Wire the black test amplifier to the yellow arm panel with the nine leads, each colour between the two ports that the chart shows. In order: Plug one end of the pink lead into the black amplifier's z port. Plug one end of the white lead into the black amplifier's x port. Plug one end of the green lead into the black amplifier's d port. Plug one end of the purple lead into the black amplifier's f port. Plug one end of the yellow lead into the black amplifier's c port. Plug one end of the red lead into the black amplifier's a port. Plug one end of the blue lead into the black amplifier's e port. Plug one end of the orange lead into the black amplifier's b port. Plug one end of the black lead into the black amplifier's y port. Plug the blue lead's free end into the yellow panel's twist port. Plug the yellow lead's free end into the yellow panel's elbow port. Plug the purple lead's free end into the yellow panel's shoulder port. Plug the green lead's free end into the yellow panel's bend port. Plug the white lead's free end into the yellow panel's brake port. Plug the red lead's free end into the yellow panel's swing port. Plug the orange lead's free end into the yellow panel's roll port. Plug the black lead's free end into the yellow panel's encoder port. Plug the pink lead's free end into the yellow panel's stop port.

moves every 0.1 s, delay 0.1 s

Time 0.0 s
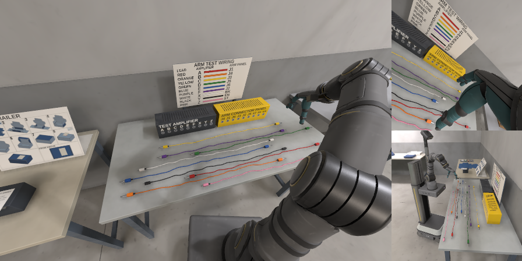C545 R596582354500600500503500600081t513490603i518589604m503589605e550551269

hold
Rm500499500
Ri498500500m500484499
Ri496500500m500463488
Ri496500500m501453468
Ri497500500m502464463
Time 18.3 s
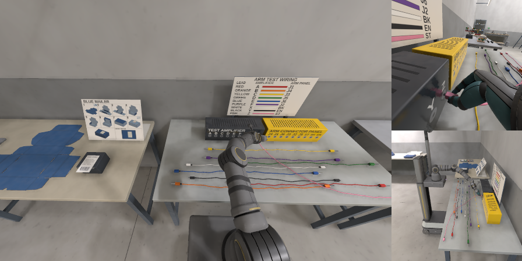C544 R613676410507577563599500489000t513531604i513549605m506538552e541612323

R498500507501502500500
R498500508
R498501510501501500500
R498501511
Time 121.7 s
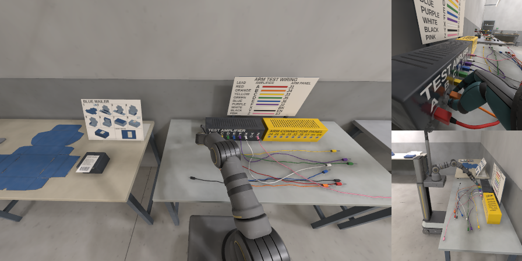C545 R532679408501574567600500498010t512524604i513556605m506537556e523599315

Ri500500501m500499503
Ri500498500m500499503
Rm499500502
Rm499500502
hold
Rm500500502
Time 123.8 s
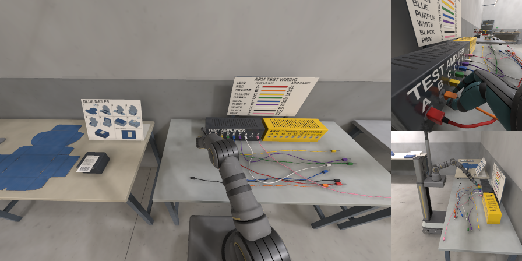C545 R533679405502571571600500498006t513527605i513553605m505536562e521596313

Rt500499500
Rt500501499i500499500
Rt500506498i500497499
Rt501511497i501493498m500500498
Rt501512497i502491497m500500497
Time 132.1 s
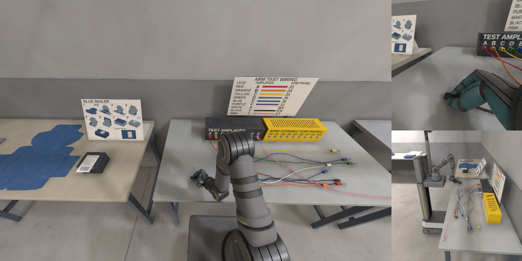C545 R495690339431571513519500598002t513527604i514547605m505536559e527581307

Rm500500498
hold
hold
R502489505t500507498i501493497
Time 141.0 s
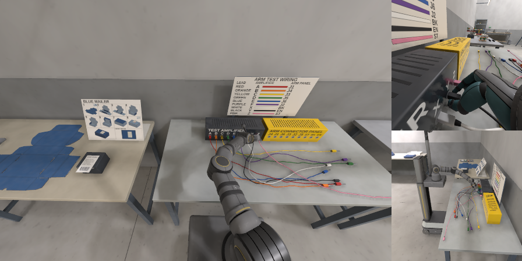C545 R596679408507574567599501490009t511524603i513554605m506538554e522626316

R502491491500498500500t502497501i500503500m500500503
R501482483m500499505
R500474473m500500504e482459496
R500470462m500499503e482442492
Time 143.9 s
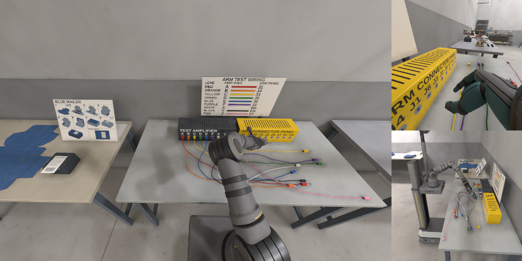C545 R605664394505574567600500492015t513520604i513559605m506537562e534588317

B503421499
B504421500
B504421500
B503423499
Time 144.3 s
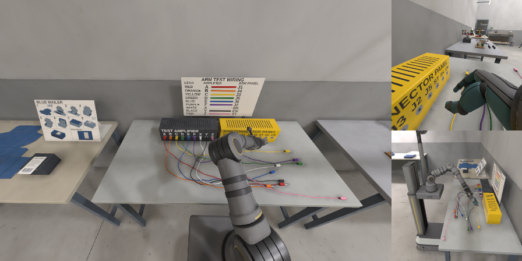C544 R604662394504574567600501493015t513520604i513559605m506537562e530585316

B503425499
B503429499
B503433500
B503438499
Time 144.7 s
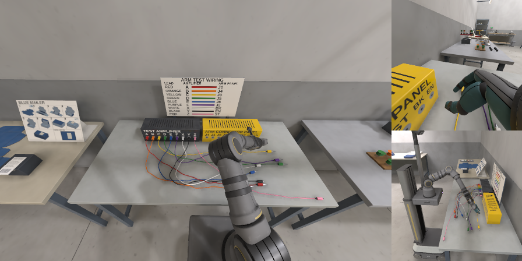C544 R605666394505574567600501491015t513520604i513559605m506537562e533589318

B503443500
B502449500
B501456500
B501463499
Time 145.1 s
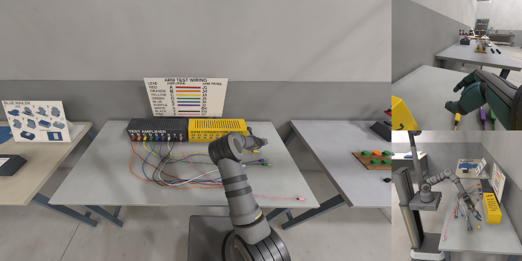C544 R603666393505574567600501492015t513520604i513559605m506537562e530590315

B502471499
B501479500
B501487500
hold
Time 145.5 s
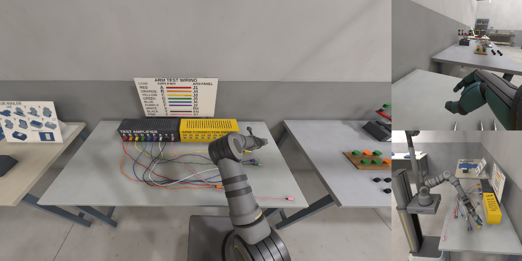C544 R604661393505574567600501492015t513520604i513559605m506537562e529584316

hold
hold
hold
hold
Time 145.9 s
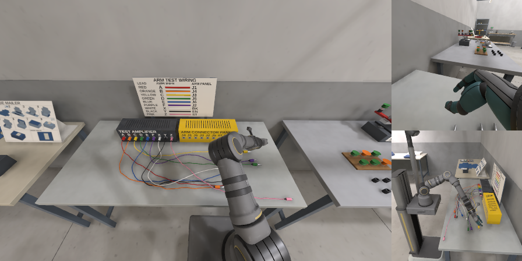C544 R602661393505574567600500492015t513520604i513559605m506537562e528584316

R498500497497497500500e510489497
R494501495495493500500
R489501492491488500500
R484501490488484500500
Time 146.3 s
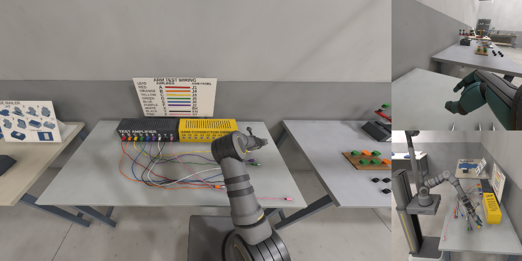C544 R601661392502577564600500497015t513520604i513559605m506537562e532579314

R481500488486481500500
R479501487484479499500
R478501486484478498500
R478502485483478497500
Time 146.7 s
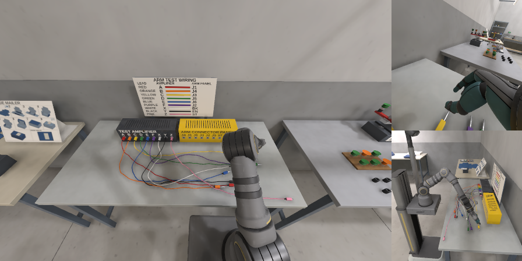C544 R595662388491585551599500516015t513520604i513559605m506537562e537572311

R478502485484478496500
R478502485484478495500
R477503486484478494500
R477503486484478493500
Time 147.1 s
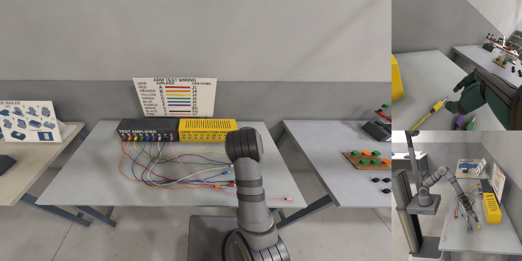C544 R588663383486593534592500538015t513520604i513559605m506537562e536568308

R477503486485478492500
R477503485485478492500
R477503485486478491500
R476503485486479490500
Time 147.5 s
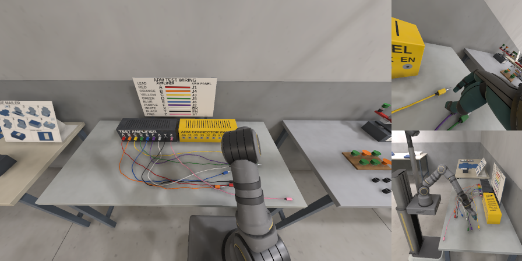C544 R582664379488598519583500556015t513520604i513559605m506537562e534567306

R476503486487479489500
R475503485488479489500
R476503485489478488500
R476504485489478488500
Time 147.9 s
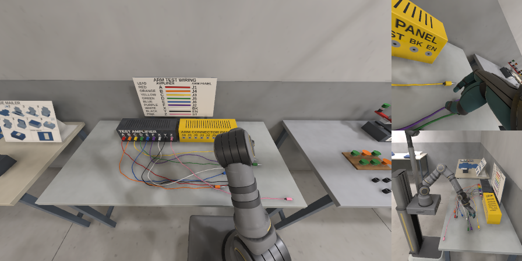C544 R574665373498600502567500574015t513520604i513559605m506537562e528565303

R476504485490478487500
R475505484490479486500
R475505484491479486500
R475506484492479485500
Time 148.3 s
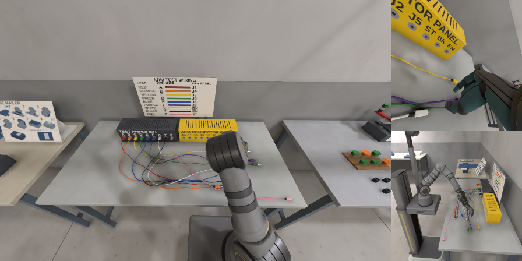C544 R567666368512599493549500587015t513520604i513559605m506537562e521565299

R475506484493478485500
R475507484494478484500
R474507484495478484500
R475508483496478484500
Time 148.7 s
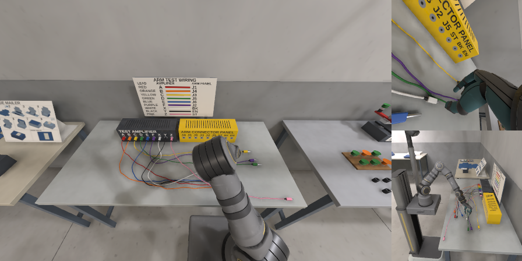C544 R560668363530595492528500596015t513520604i513559605m506537562e513566295

R475508482496479484500
R475509482497479484500
R475509482498479483500
R475509483500478483500
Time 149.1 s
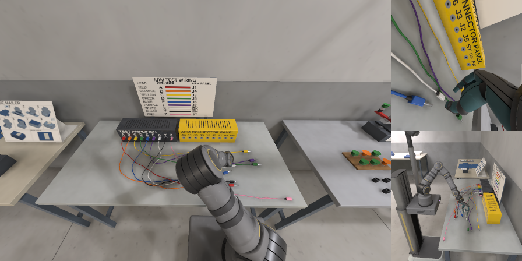C544 R553671358546589497507500600015t513520604i513559605m506537562e504569289

R476509482501478483500
R476510482501478484500
R477510482502479484500
R478510483502481485500e468528467
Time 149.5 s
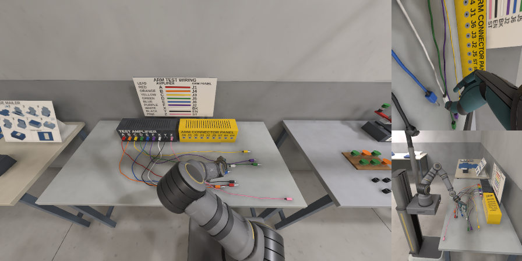C544 R546673353560579510484500599015t513520604i513559605m506537562e495575281

R482508486503484488500e473527470
R487506489503487491500
R493503494502492494500
hold
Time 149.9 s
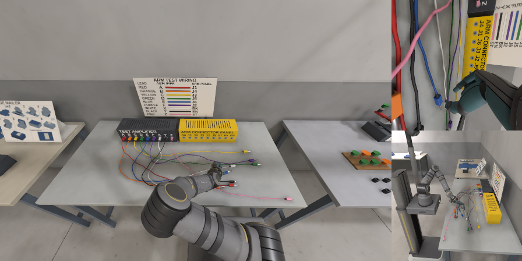C544 R542675350566572522469500595015t513520604i513559605m506537562e488583273

hold
R500500500
hold
hold
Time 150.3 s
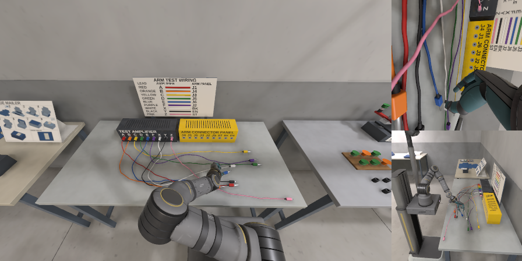C544 R541675350567570523468500595015t513520604i513559605m506537562e487584272

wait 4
R501501501
hold
hold
hold
R501500500
hold
hold
R506505502
R511510504
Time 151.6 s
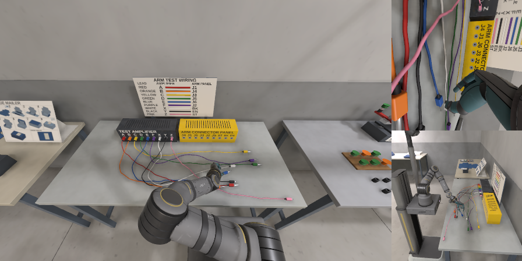C544 R541676350567570523468500595015t513520604i513559605m506537562e487584272

R517517506500501501500
R519521506
R517521505
R513518504
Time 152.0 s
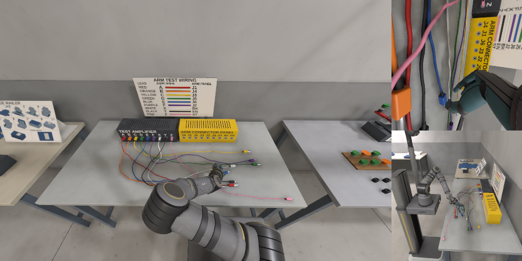C544 R545680351567571522469500595015t513520604i513559605m506537562e487588280

R508513502499501500500
R505507501
hold
hold
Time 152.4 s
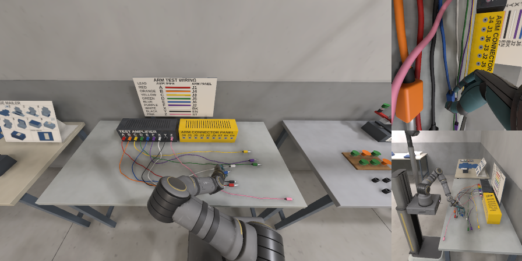C544 R548684352567571521470500595015t513520604i513559605m506537562e488590283

hold
Rt500505500i500496500
hold
Rt500505500i500496500
Rt500504500i500496500
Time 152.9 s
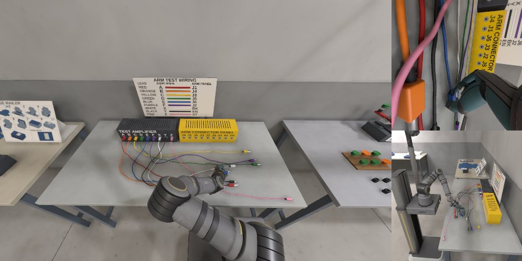C544 R548684352567571521470500595010t513524604i513555605m506537562e488590283

Rt500504500i500496500
Rt500504500i500495500
Rt500505500i500495500
Rt500502499i500498499
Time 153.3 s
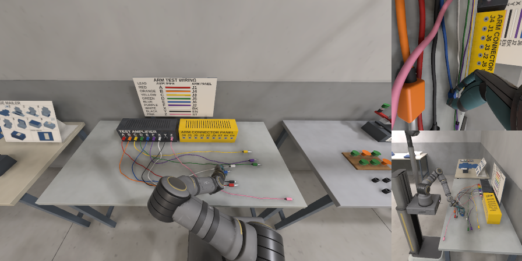C544 R548684352567571521470500595005t513527605i513552605m506537562e488590283

Rt501506498i501495498m500500499
Rt501510496i502491496m500500497
hold
Ri502490497m500500497
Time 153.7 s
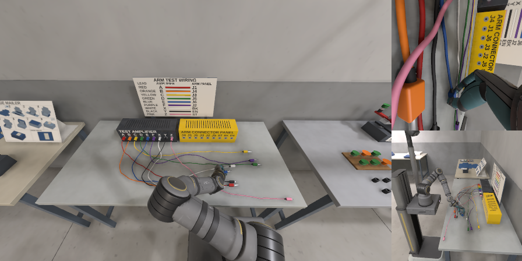C544 R548684352567571521470500595003t513529604i513551605m506537560e488590283

Rm500500497
hold
Rm500500497
hold
hold
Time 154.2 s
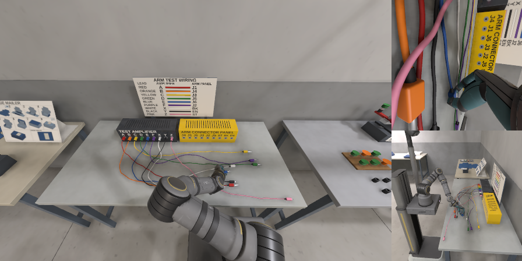C544 R548684352567571521470500595003t513529604i514551605m506537555e488590283

R497489505m500500498
R491478509500498500500
R482467517500494500500
R476462523500488500500i500491497m500501498
R472468527500482501500
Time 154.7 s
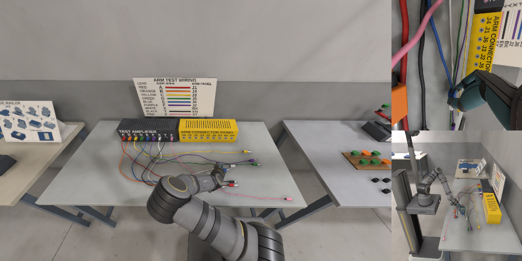C544 R546680354567571522468501595003t513529604i514551605m506537554e488586281

R471477527500478501500
R472487527500475501500
R472492526500473501500
R472494526500472501500
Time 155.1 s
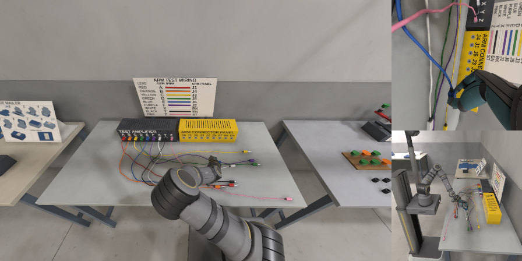C544 R536672363560571536448501585003t513529604i513551605m506538552e495576283

R473495526500472501500
R473495525500472501500
R474495526500472501500
R473495526500472501500
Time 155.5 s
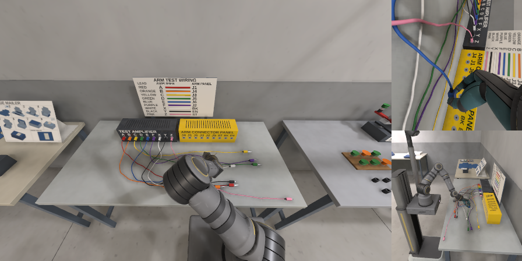C544 R527670371547571552426500567003t513529604i513551605m506538552e502573290

R474496526500472501500e517501522
R474496526499472501500e516504521
R474496526499472501500
R474496526499472500500
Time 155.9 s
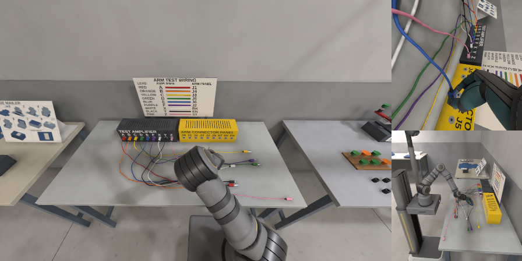C544 R518669379530572563410500543003t513529604i513551605m506538552e507574296

R474495526499472500500
R475496527500472500500
R476499527499474501500
R481508527500479501500
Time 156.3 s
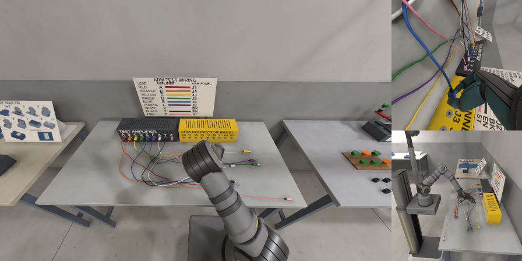C544 R511668386514572568402501520003t513529604i513551605m506538552e510575301

R487516526499485500500
R493518524500491500500
R497514521
R499508515
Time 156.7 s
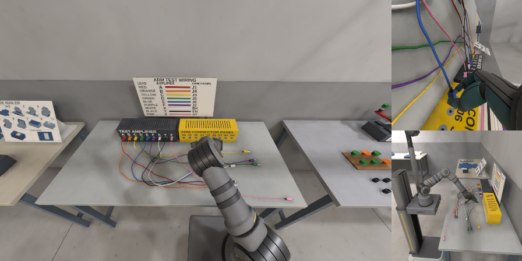C544 R505671394501573569400501501003t513529604i513551605m506538552e512583308

R500504509
hold
hold
hold
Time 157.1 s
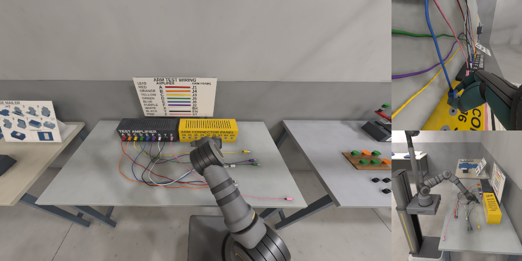C544 R505673398500573569400500499003t513529604i513551605m506538552e513587311

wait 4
R501498500
hold
hold
hold
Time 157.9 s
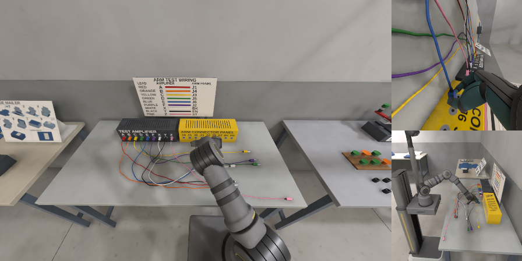C544 R505673398500572569400500499003t513529604i513551605m506538552e513587310

hold
R501500502498500500500
R501499503496500500500
R501499505494499500500
R501499506494499500500
R501499507
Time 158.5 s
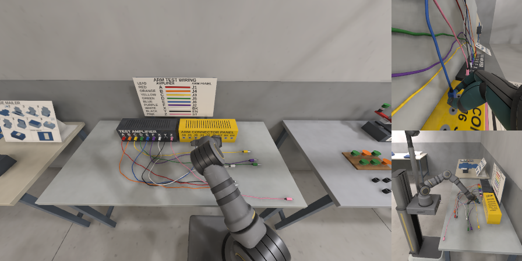C544 R505673399500575566400500499003t513529604i513551605m506538552e514588311

R501500508497500500500
R500500508
R500500508t502509498
hold
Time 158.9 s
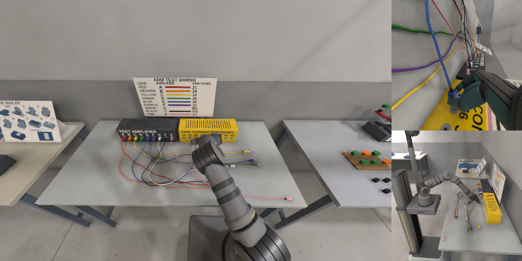C544 R505673401500577564400501499003t513529604i513551605m506538552e515589313

R501499503500500501500
hold
hold
hold
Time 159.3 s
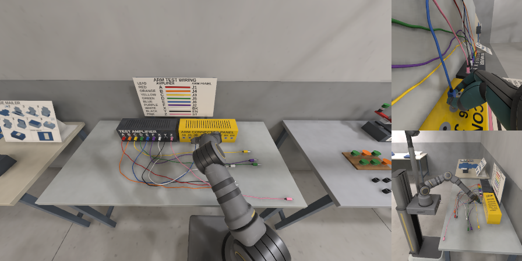C544 R505673402499577564400500499003t514529604i513551605m506538552e516590313

R501500505500499500500t501512496i502488496m500500501
R502500510501498500500t502520492i504480492
R502500514t503525489i505476488
R502500515i505476488
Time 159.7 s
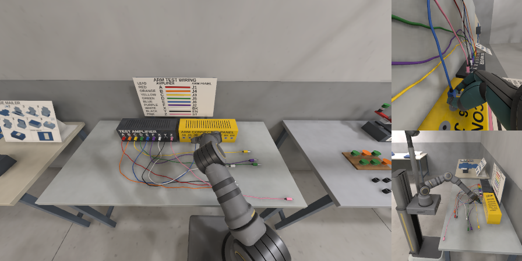C544 R505673404498577564400500497002t514529604i513550605m506538553e517591314

R501499515t502525489i505475488
R501500515
R501499516
R502500516
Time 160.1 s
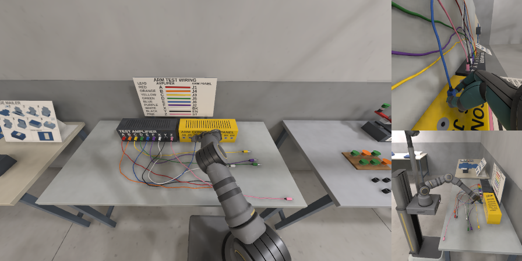C544 R504673407498577564400500496002t516529604i513549605m506538553e518594316

R502500514
hold
Rt499525488m500500499
R502500506
